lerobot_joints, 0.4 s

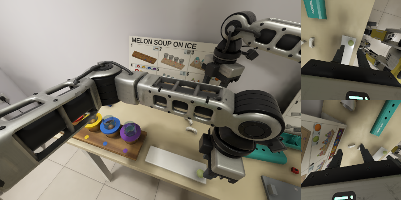R joints 97 31 -89 83 -85 96 -68, 503 -143 164, 0 -1 -100, -86 -51 0, 54. L joints 82 -8 -87 100 83 -95 9, 270 -119 86, 0 0 -100, -99 16 0, 39. Torso joints 376. Base. Head 10 42. Camera 122 14 435, 73 13 -67, 17 -98 0
{"right_j1.pos": 97.2, "right_j2.pos": 30.8, "right_j3.pos": -88.9, "right_j4.pos": 83.1, "right_j5.pos": -84.7, "right_j6.pos": 95.8, "right_j7.pos": -68.2, "right_grip.pos": 49, "left_j1.pos": 82.5, "left_j2.pos": -8.1, "left_j3.pos": -87.2, "left_j4.pos": 100.2, "left_j5.pos": 83.4, "left_j6.pos": -95.1, "left_j7.pos": 8.6, "left_grip.pos": 35, "t1.pos": 375.6, "forward.pos": 0.0, "left.pos": 0.0, "turn_left.pos": 0.0, "pan.pos": 10.1, "tilt.pos": 42.0}

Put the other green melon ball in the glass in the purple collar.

{"right_j1.pos": 97.1, "right_j2.pos": 30.8, "right_j3.pos": -88.8, "right_j4.pos": 83.1, "right_j5.pos": -84.7, "right_j6.pos": 95.8, "right_j7.pos": -68.2, "right_grip.pos": 49, "left_j1.pos": 82.3, "left_j2.pos": -8.5, "left_j3.pos": -87.3, "left_j4.pos": 99.8, "left_j5.pos": 83.1, "left_j6.pos": -94.8, "left_j7.pos": 8.6, "left_grip.pos": 35, "t1.pos": 375.6, "forward.pos": 0.0, "left.pos": -0.1, "turn_left.pos": 0.0, "pan.pos": 10.1, "tilt.pos": 42.0}
